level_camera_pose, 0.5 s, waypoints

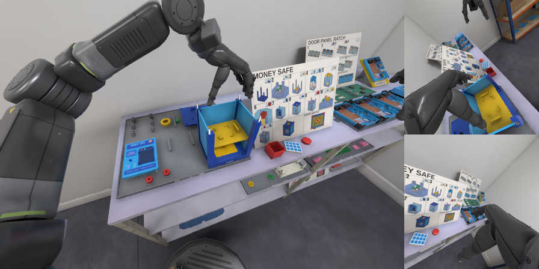R 429 169 264, 14 96 22, 50 -26 82, 96, tips 15 -11 123, 24 103 125, 6 105 126, -10 40 70, -21 38 68. L 73 211 339, 2 100 -1, -96 2 -28, 96, tips 15 14 122, 21 -107 124, 4 -107 125, -13 -108 121, -27 -102 103. Base. Head 12 38. Camera 472, -2 73 69, 100 3 0
R607542316514596522550474582096t500500500i500500500m500500500r500500500l500500500 L518553335502600499404502472096t500500500i500500500m500500500r500500500l500500500 B500500500 E500500

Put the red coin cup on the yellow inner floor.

R604547317512596524531473591094t501506502i500497501m500497500r500500496l500501492 L509552337503600502410503457096t500501500l499497498
